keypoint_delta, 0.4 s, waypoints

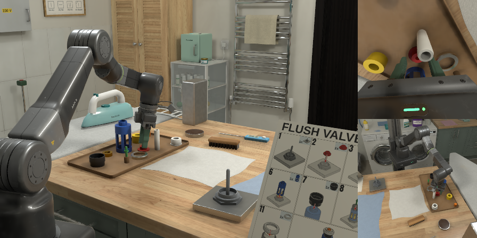R -139 502 1528, -17 98 -5, 26 0 -97, 48. Base. Camera 1395, 0 26 97, 100 1 0

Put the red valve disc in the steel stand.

R499505499507500479495500523 B500500500
